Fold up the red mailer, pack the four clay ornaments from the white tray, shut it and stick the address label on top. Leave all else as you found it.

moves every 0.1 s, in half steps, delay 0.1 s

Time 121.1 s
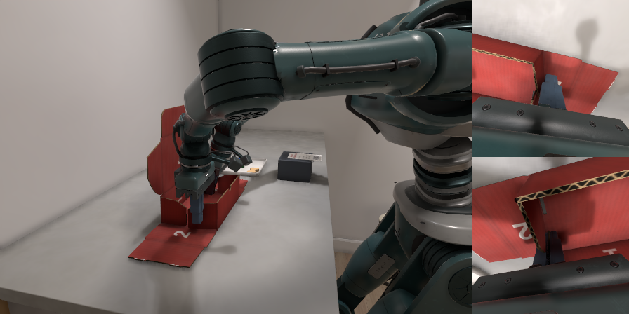C516 R477590469473596506476500403003e539508516 L475584409500600507474506404000e498504340

L517512549524498486500
L525522537526498488500e506524488
L529524528523500493500
L532524522516500496500
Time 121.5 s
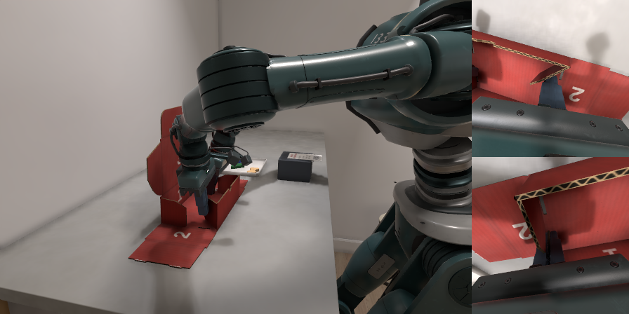C516 R477590469474596507476500403003e538508516 L479585420509597521477523405000e498508342

L529524512509500496500
L522520505
L509514502
L502508502500500500500
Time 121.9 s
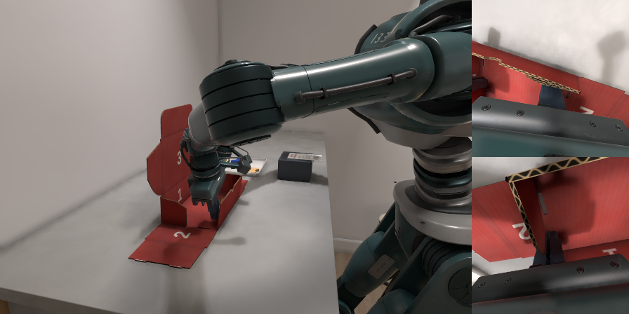C516 R477590469474596507476500403003e538508516 L485589423511595529477531408000e499512340

hold
hold
hold
L463506482488500503500
